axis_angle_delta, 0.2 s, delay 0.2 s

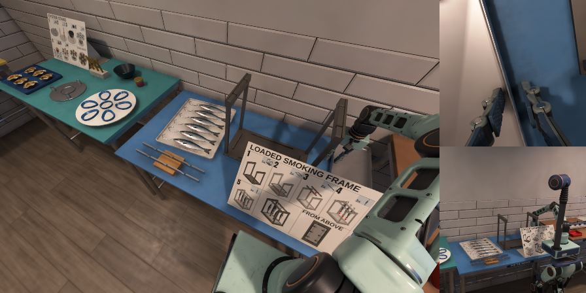R 656 -125 30, 0 0 -100, 1 100 0, 28. Base. Head 27 53. Camera -13 169 730, 54 28 -79, 45 -89 0

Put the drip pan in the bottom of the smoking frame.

position: -0.1 -0.1 0.0; rotation: -0.44 -0.80 -0.41 0.1; gripper: 0.0
base: 0.0 0.0 0.0
